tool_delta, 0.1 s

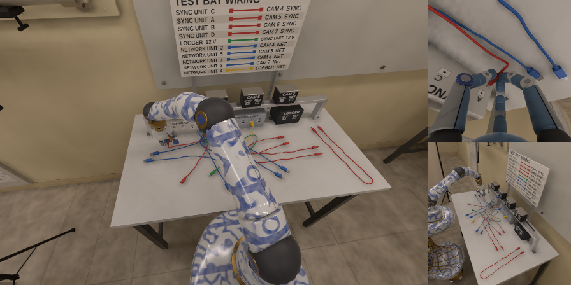R -237 672 573, -4 97 25, -94 5 -34, 4, tips 0 -15 146, 4 5 144, -7 6 144. Base. Head -8 50. Camera 1524, 0 77 64, 100 0 0

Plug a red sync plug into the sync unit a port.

R489498510500500500496t500515493i487489490m514490491
